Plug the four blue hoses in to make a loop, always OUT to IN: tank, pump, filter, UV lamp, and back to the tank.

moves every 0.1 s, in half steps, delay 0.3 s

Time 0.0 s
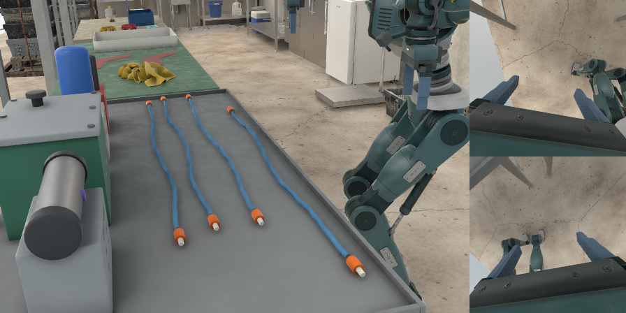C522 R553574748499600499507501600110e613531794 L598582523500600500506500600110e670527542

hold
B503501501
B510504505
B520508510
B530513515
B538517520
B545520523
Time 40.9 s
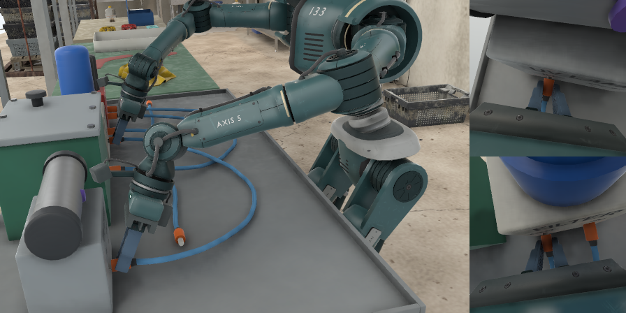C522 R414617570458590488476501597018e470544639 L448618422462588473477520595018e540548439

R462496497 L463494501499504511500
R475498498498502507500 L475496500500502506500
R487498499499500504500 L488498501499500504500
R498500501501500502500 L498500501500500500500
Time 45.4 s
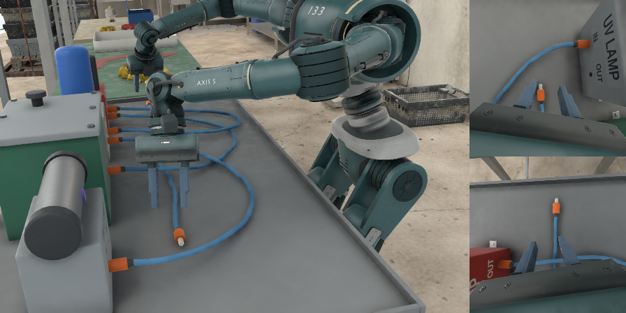C522 R418606668481590539591502541042e494539679 L466608453502589454400502500042e530544445

R498516548 L504510522
R497512530500502500500 L502506514
R500504515
L501500502
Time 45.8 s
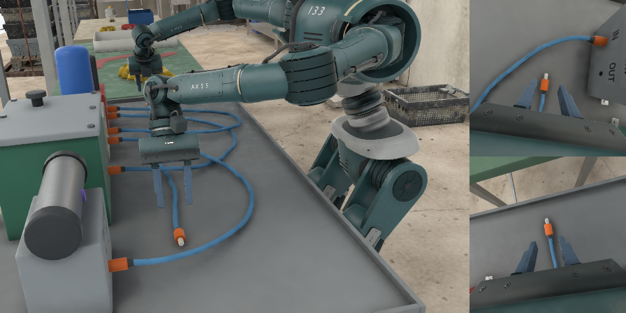C522 R417611684489590542597501522042e493542679 L467610460508589456402500482042e526547447

R500500500
hold
R500502500 L500502500500498500500
R498508501 L499508498
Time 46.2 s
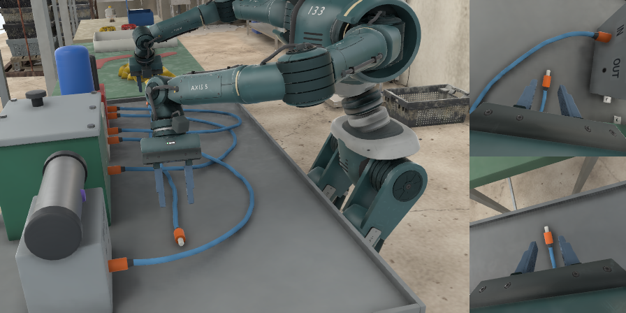C522 R417612688490590542598501522042e493542679 L468611462508589456402500482042e525547448

R499518502 L501518496
R498530507 L500534492500496500500
R497540511500502500500 L499546490500494500500
R496544509 L500548492500494500500
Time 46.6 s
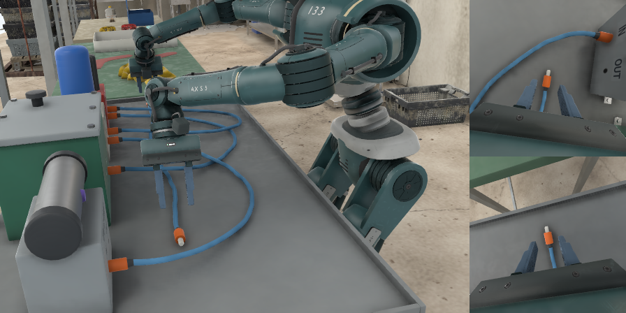C522 R416614688490590542598501522042e493543679 L468612462509589456402500481042e525548448

R498540507 L500544494502496499500
R499532504501500502500 L501536496
R501526502 L501528496e497506503
R501518502 L499518498
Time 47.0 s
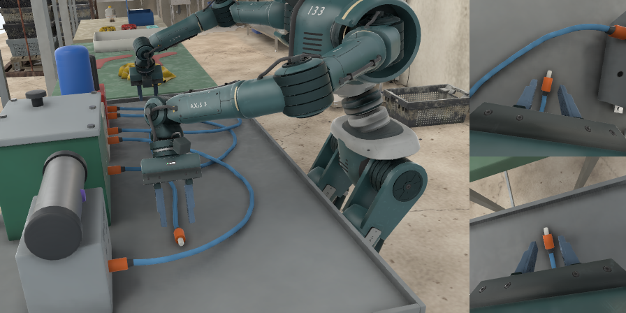C522 R416622690490590542598501521042e491546677 L468622460511590457403500477042e525552449

R498510501 L498510501
R500504500
hold
hold
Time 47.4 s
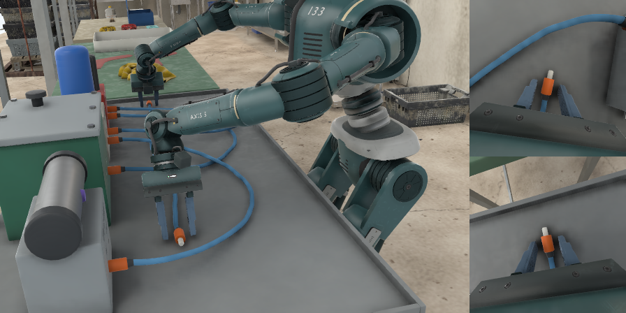C522 R416627691490590542598502521042e490548676 L468627459511590457403501477042e524554449

hold
R500500500500500500460 L500500500500500500460
R500500500500500500460 L500500500500500500460
R500500500500500500461 L500500500500500500460
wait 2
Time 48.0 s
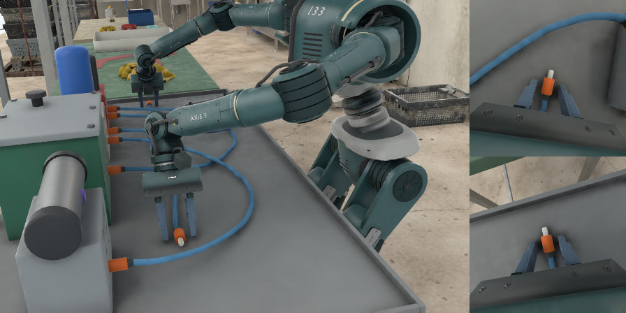C522 R416627691490590542598502521038e490548676 L468628459511590457403501477042e524554450

L500500500500500500466
hold
hold
hold
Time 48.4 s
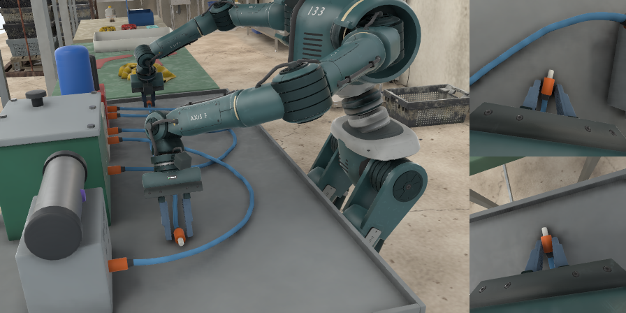C522 R416627691489590542598502521018e490548676 L468628459511590457403501477025e524554449

hold
R504494501 L499500498
R509480502 L499498498
R523462502 L499496498
R545444499 L499492496
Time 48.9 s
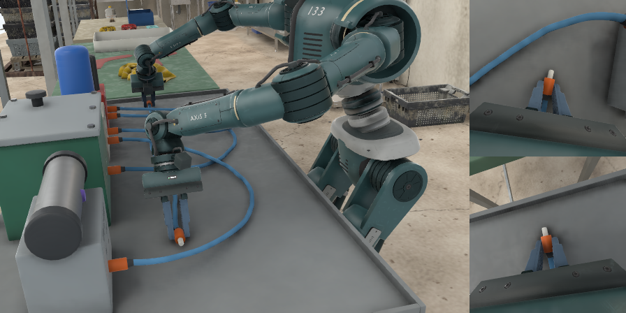C522 R416627691490590542598502521018e490548676 L468628459511590457403501477018e524554449

R567438495 L497492497
R579442488500498500500 L497490495500502500500
R584452472498492499500 L497490495500508500500
R578462449496486499500 L495490495500516500500
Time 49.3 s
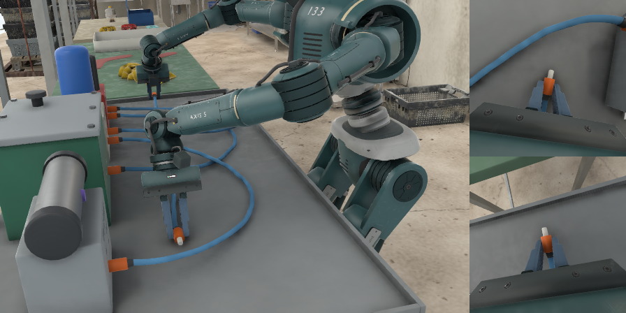C522 R423618691489590542598502521018e497545682 L467627459511590457403501477018e524554449

R566470427494480502500 L495492495500522500500
R554480412494474502500 L494492493500526500500
R541486403492472502500 L492492494501526502500
R533492396490470503500 L491492496501528502500
